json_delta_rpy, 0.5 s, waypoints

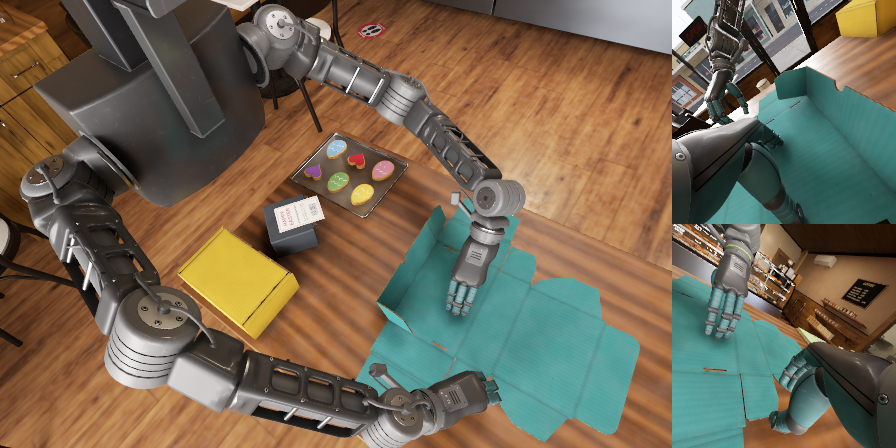R 705 -46 39, 13 22 -97, 51 82 25, 40, tips 15 20 124, 21 74 125, 4 74 125, -12 75 122. L 589 157 15, 2 0 -100, -17 99 0, 96, tips 15 12 123, 21 -106 124, 3 -111 124, -13 -107 122. Base. Camera 698 -239 839, -45 36 -82, 77 63 -14

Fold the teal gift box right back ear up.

{"right": {"position": {"x": 3.3, "y": 0.6, "z": -22.3}, "rotation": {"roll": 0.3, "pitch": 0.0, "yaw": 0.8}, "thumb": {"thumb_x": -0.2, "thumb_y": -0.3, "thumb_z": 0.0}, "index": {"index_x": 0.0, "index_y": 0.7, "index_z": 0.2}, "middle": {"middle_x": 0.0, "middle_y": 0.0, "middle_z": 0.2}, "ring": {"ring_x": 0.0, "ring_y": -0.6, "ring_z": 0.0}}, "left": {"position": {"x": -6.5, "y": 1.6, "z": -13.2}, "rotation": {"roll": 2.8, "pitch": 1.5, "yaw": -0.2}, "grip": 0.94, "thumb": {"thumb_x": 0.3, "thumb_y": 0.8, "thumb_z": 0.0}, "index": {"index_x": 0.0, "index_y": 0.3, "index_z": 0.1}, "middle": {"middle_x": 1.2, "middle_y": 12.6, "middle_z": 4.6}, "ring": {"ring_x": 0.0, "ring_y": -0.2, "ring_z": -0.1}}, "base": {"forward": 0.0, "left": -0.5, "turn_left": 0.0}}
